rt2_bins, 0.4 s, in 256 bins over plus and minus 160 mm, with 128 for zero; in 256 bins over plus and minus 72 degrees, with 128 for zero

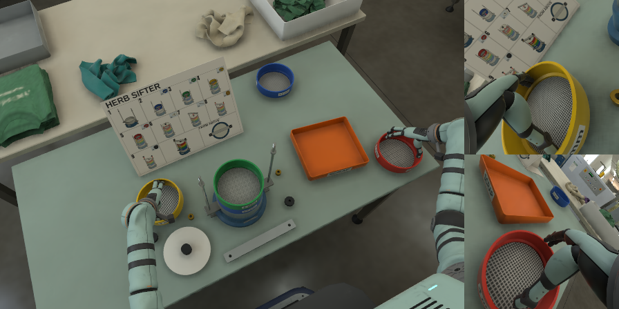R 447 -578 66, -3 4 -100, 94 35 -1, 81, tips 13 -18 99, 18 97 100, 4 98 101. L 632 243 28, -4 -8 -100, -94 33 1, 81, tips 1 18 96, 18 -110 89, 3 -110 92. Base. Camera 195 158 1062, 43 -17 -89, -43 -90 -3

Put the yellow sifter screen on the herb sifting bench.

0 128 128 128 128 128 128 0 128 128 128 128 128 128 128 128 128 127 128 120 128 128 128 0 128 128 128 127 128 128 128 128 128 128 128 128
